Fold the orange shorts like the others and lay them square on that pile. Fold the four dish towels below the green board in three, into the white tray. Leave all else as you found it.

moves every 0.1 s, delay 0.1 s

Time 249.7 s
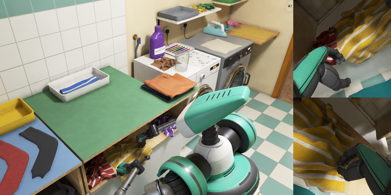C533 R491797550501600499430501571000t515540623i524554625m506553624r490543556l478542551e587713540 L469795489494600506574508433049t515485624i524422626m506422625r490460566l479461560e467727390

L496484506499500499500
L493489511499501499500
L488492519499502499500
L483495524499502499500
L483498525498502499500
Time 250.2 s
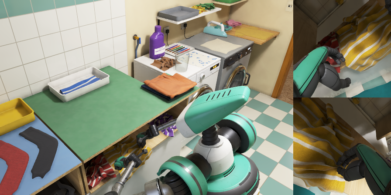C533 R491797550501600499430501571000t515540623i524554625m506553624r490543556l478542551e587713540 L463790496496600504573506431049t515485624i524422626m506422625r490460566l479461560e466725396

L484501523498501498500
L485505521498501498500e501498522
L485508520499501498500e501499521
L489509516499501499500
L493508510499501499500
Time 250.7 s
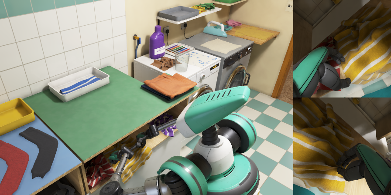C533 R491797550501600499430501571000t515540623i524554625m506553624r490543556l478542551e587713540 L456794507500600500571500430048t515485624i524422626m506422625r490460566l479461560e467725407

L496503505
hold
hold
hold
hold
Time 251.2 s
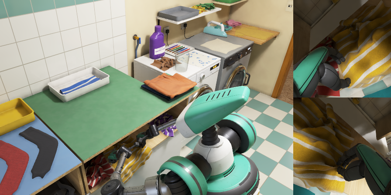C533 R491797550501600499430501571000t515540623i524554625m506553624r490543556l478542551e587713540 L455795509500600500571500429048t515485624i524422626m506422625r490460566l479461560e467726408

hold
hold
hold
L507501496497498498500
L513502492495496496500
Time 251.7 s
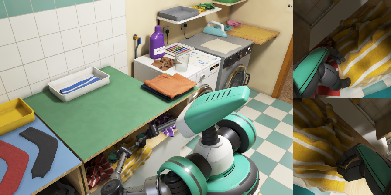C533 R491797550501600499430501571000t515540623i524554625m506553624r490543556l478542551e587713540 L456795508501600498572498430048t515485624i524422626m506422625r490460566l479461560e468726409

L513506493497496496500
L509509496498498497500
L505507498
L502502499
hold
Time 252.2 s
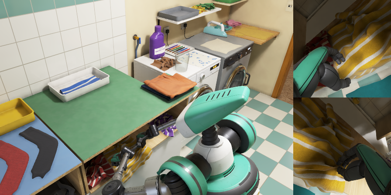C533 R491797550501600499430501571000t515540623i524554625m506553624r490543556l478542551e587713540 L460798506506600494574492433048t515485624i524422626m506422625r490460566l479461560e468727409

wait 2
L500500500
L500501500
L500502500
L500502500
hold
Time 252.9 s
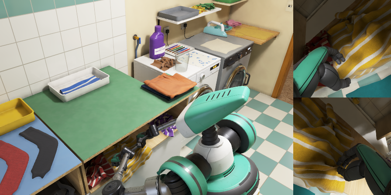C533 R491797550501600499430501571000t515540623i524554625m506553624r490543556l478542551e587713540 L460799506506600494574492433048t515485624i524422626m506422625r490460566l479461560e469728409

L500502500
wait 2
Li500499500
Lm501499500
Lm501498501
Li500498500
hold
L499502500
L497502502
L494502505499499500500
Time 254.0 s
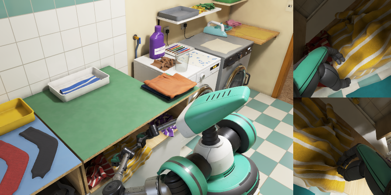C533 R491797550501600499430501571000t515540623i524554625m506553624r490543556l478542551e587713540 L459799507506600495574492433048t515485624i524422625m507423625r490460566l479461560e469728409

L492502507
L491502508m499496500
L491502508m499496501
L493502506501500500500
L494502504502500502500m500497501
